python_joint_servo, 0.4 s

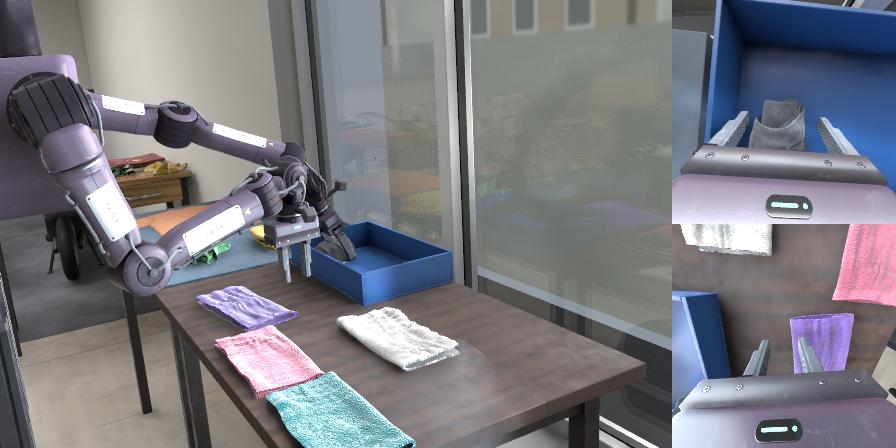R joints 16 -6 -15 92 -4 -109 -80, 507 -94 91, 0 0 -100, -99 -16 0, 40. L joints 77 3 -121 25 -42 7 -54, 740 161 39, 41 1 -91, 1 -100 -1, 100. Torso joints 787. Base. Camera 2 -1378 544, 42 88 -25, 89 -45 -8
right.servo_j([0.271, -0.097, -0.257, 1.611, -0.071, -1.897, -1.392])
right.gripper.move(0.040)
left.servo_j([1.343, 0.058, -2.108, 0.442, -0.736, 0.127, -0.934])
left.gripper.move(0.100)
torso.move(0.787)
base.move(0.000, 0.000, 0.000)

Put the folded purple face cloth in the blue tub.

left.servo_j([1.462, 0.183, -2.051, 0.703, -0.810, 0.037, -0.895])
